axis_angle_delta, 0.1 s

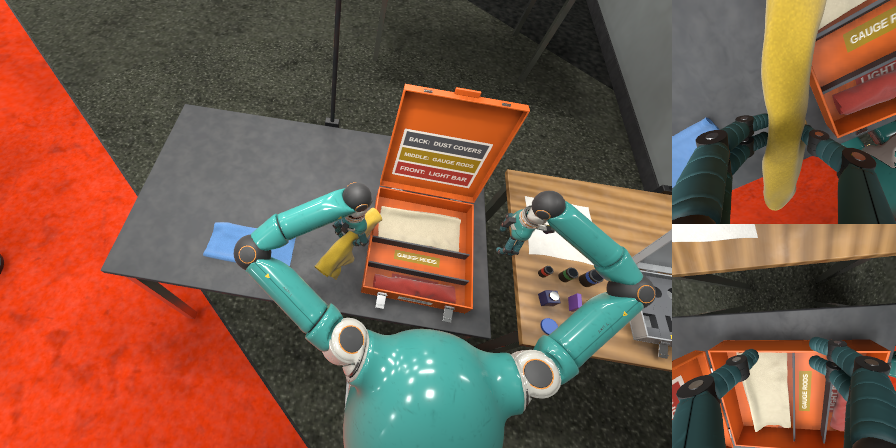R 489 -213 178, 7 -1 -100, -100 2 -7, 55, tips 0 -37 145, 12 36 147, -12 36 146. L 417 259 164, 0 -1 -100, -53 -85 1, 28, tips 0 24 146, 12 -22 147, -12 -22 147. Base. Camera -45 277 1124, 46 3 -89, 15 -99 5

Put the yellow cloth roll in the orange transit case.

right position: 0.0 0.0 0.0; gripper: 5.6; thumb: 0.0 0.0 0.0; index: 0.0 0.0 0.0; middle: 0.0 0.0 0.0
left position: 0.4 -2.3 0.3; rotation: 0.00 0.00 -1.00 7.0; gripper: 1.4; thumb: 0.0 -3.2 -1.5; index: 0.0 2.5 -1.0; middle: 0.0 2.5 -1.0
base: 0.0 0.0 0.0
